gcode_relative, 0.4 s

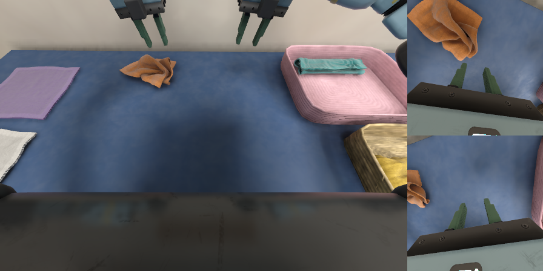R 654 -128 164, 14 11 -98, 3 -99 -11, 41. L 650 139 162, 14 -11 -98, 1 -99 11, 38. Base. Head 0 61. Camera 215 1 375, 48 0 -88, 0 -100 0

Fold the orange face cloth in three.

M100 (base) 0.1 63.9 0.0
